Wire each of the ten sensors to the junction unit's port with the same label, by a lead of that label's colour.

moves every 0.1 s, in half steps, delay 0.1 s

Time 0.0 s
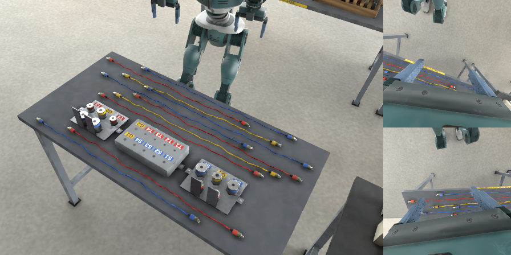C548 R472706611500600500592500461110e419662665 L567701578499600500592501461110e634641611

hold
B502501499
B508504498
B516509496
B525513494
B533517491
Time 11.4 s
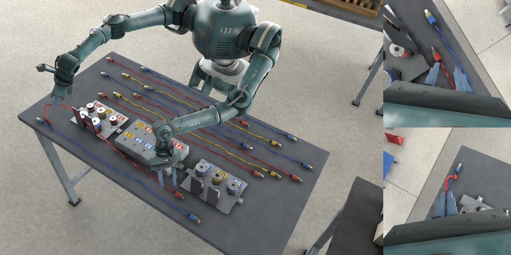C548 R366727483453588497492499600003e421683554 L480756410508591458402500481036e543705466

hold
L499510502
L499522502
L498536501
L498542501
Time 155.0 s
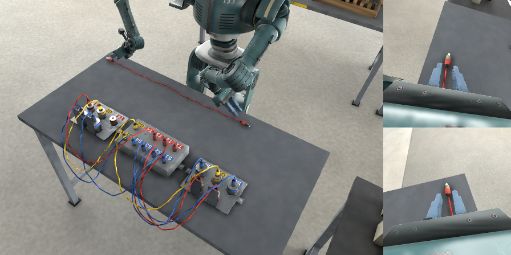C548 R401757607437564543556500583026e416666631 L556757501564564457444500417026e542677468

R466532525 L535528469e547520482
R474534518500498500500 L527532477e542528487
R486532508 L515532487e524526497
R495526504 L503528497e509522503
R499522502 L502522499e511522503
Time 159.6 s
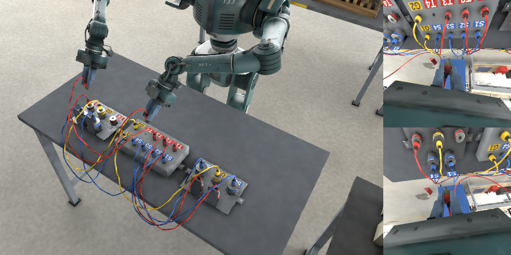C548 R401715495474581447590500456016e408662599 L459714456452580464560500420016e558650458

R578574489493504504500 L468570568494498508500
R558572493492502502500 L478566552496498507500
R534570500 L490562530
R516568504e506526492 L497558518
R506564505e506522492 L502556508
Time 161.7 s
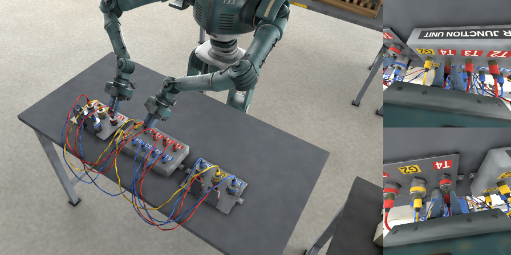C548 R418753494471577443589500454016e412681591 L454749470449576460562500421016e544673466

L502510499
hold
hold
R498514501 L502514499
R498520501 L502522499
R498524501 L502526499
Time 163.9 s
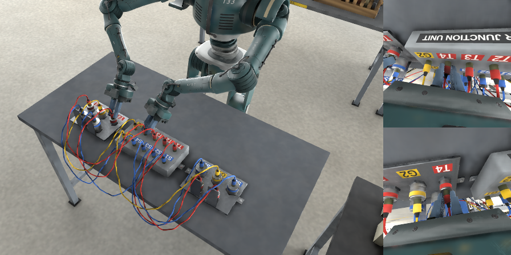C548 R417755494471577444589500454020e412682591 L454751470449576461561500421016e544675466

hold
hold
L500502500
R504494507 L506494505
R510480518 L514480512e506480492
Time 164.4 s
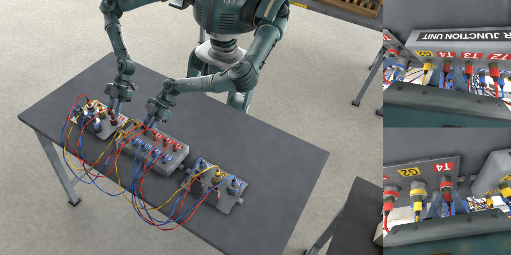C548 R417755494470577444589500454026e412682591 L454750470449576460561500421026e544675466

R517456535 L530458524
R525434555 L550438535
R526420574 L565426543
R523414585 L573424547e541450475
R520414588 L575428549
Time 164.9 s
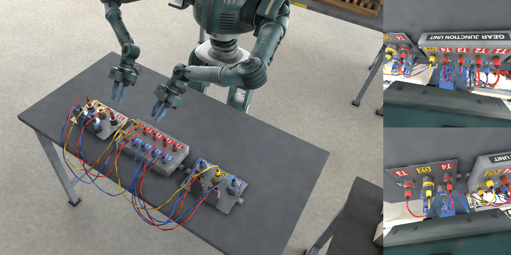C548 R423740508470577444589500454026e410675602 L466736478449576460561500421026e550667461

R518418589 L574432547
R514432575 L563444537502498499500
R510452553500500500500 L545460526
R506472527 L525478515e507482496
R501490510
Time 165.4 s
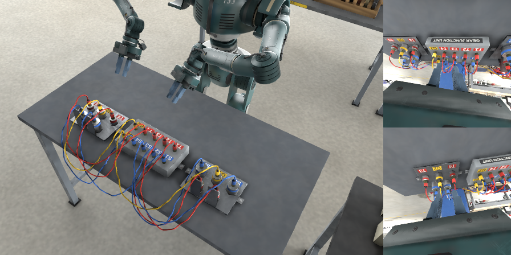C548 R426722526470577444589500454026e413664624 L482722488449576460562501421026e559658458

hold
R500502500
hold
hold
hold
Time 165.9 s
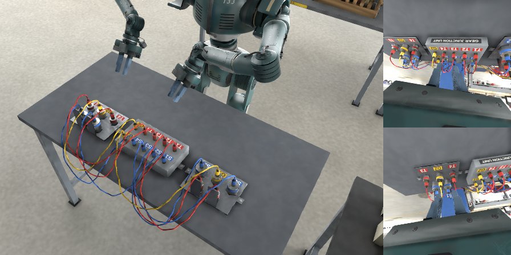C548 R426722527470577444589500454026e414663626 L482722489449576460562500421026e559657458

hold
hold
hold
hold
hold
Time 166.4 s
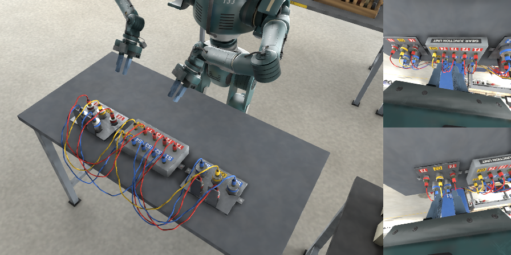C548 R426722527470577444589500454026e414663626 L482722489449576460562500421026e559657458

done
